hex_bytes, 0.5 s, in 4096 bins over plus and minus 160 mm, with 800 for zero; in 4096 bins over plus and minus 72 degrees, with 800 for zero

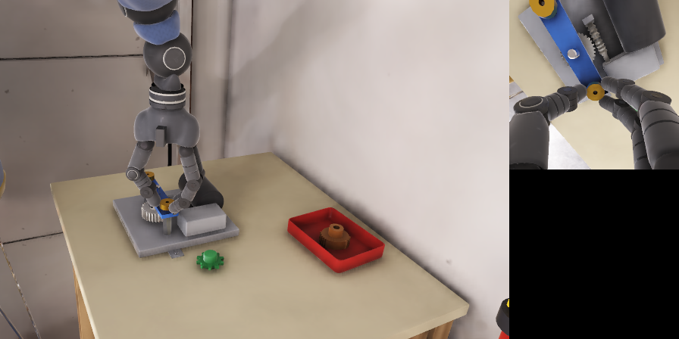R -127 429 756, -1 100 0, 100 1 -7, 18, tips 0 -22 177, 15 19 178, -15 18 178. Camera 1371, 3 43 90, 100 -8 0

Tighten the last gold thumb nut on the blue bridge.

8047FC8017FC8049A6FE48008A17CE8007BF7E78007C87EA
